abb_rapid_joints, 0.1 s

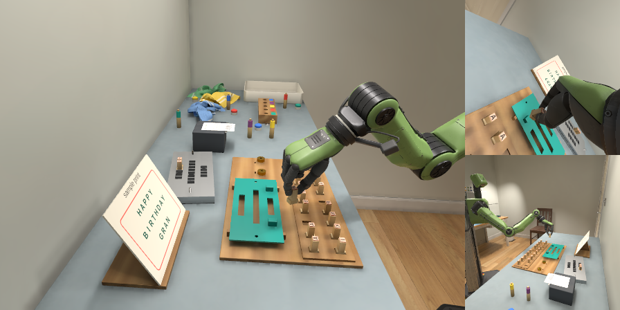R joints 45 23 83 -89 0, 655 -397 133, 0 -29 -96, 96 -26 8, 1, tips 15 36 124, 16 58 125, 7 45 63, -10 43 55. Torso joints 616. Base. Camera 1106 -2 482, -54 -73 -42, -81 58 3
MoveAbsJ [45.0,23.0,83.2,-88.6,-0.2], vmax, fine, tool0;
g_MoveTo 1.0;
Set_thumb [15.0,35.6,124.0];
Set_index [15.8,58.2,125.2];
Set_middle [6.8,45.0,63.1];
Set_ring [-9.9,43.2,55.4];
Set_torso [616.2];
Set_base [0.0,0.0,0.0];

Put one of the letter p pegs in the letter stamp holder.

MoveAbsJ [51.9,19.2,69.7,-78.9,-6.7], vmax, fine, tool0;
g_MoveTo 0.0;
Set_thumb [16.1,48.6,119.6];
Set_index [17.9,44.3,120.3];
Set_middle [6.8,45.0,63.0];
Set_ring [-9.9,43.4,55.4];
Set_base [-0.3,0.0,0.0];
